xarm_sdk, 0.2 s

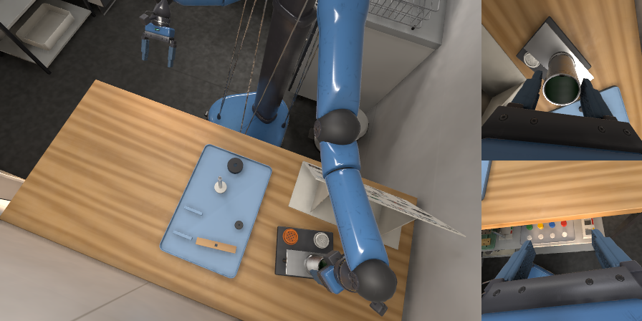R 403 -199 963, 58 40 -71, 56 -83 -1, 94. L 460 719 1052, 0 0 -100, 98 -18 0, 63. Base. Camera 629 494 1761, -25 -21 -95, -76 65 6
right.set_servo_cartesian([402.6, -199.2, 963.3, -179.5, -45.0, 33.5])
right.set_gripper_position(850)
left.set_servo_cartesian([460.2, 718.8, 1052.2, -179.9, 0.0, 79.7])
left.set_gripper_position(568)
base.move(0.0, 0.0, 0.0)

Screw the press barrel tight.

right.set_servo_cartesian([402.7, -199.3, 963.3, -179.5, -45.0, 33.5])
left.set_servo_cartesian([460.3, 718.9, 1051.9, -180.4, -0.1, 105.2])
base.move(0.0, -0.1, 0.0)
